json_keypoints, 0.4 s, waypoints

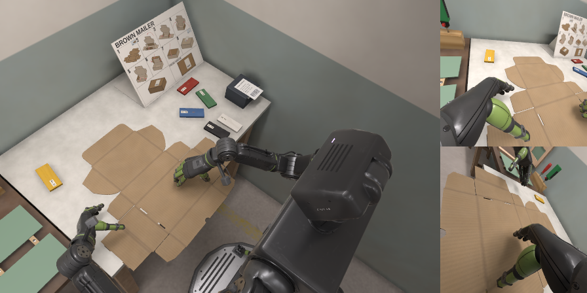R 413 -74 842, 3 -5 -100, 67 75 -1, 96, tips 15 -11 123, 21 102 126, 4 104 126, -13 105 122, -28 102 104. L 525 218 882, -15 -72 -68, -99 5 16, 96, tips 15 11 123, 21 -100 126, 4 -104 125, -12 -105 122, -28 -103 103. Base. Camera 123 365 1883, 24 -50 -83, -80 -59 13
{"right": {"points": [408.5, -68.9, 961.3, 374.0, -117.6, 842.2, 451.4, -31.2, 840.9], "thumb": [15.4, -10.7, 123.5], "index": [21.0, 101.8, 125.5], "middle": [3.9, 104.0, 125.5], "ring": [-12.5, 104.8, 121.9], "little": [-28.1, 101.8, 103.7]}, "left": {"points": [542.5, 304.3, 964.0, 467.5, 221.0, 891.8, 581.9, 215.1, 873.1], "thumb": [15.1, 10.7, 123.5], "index": [20.7, -99.9, 126.0], "middle": [4.0, -104.3, 125.4], "ring": [-12.5, -104.6, 121.7], "little": [-27.8, -103.3, 102.8]}, "base": [0.0, 0.0, 0.000]}

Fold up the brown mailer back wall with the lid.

{"right": {"points": [408.8, -68.8, 961.6, 374.2, -117.0, 842.3, 451.5, -30.6, 841.2], "thumb": [15.5, -10.6, 123.5], "index": [21.1, 103.9, 125.4], "middle": [4.0, 104.2, 125.5], "ring": [-12.5, 104.4, 122.0], "little": [-28.4, 103.3, 102.8]}, "left": {"points": [562.2, 342.3, 911.5, 492.1, 231.7, 886.5, 606.7, 223.4, 871.1], "thumb": [15.2, 10.8, 123.7], "index": [20.9, -104.2, 124.4], "middle": [4.1, -104.1, 125.1], "ring": [-12.4, -104.8, 121.7], "little": [-28.4, -102.8, 103.0]}}
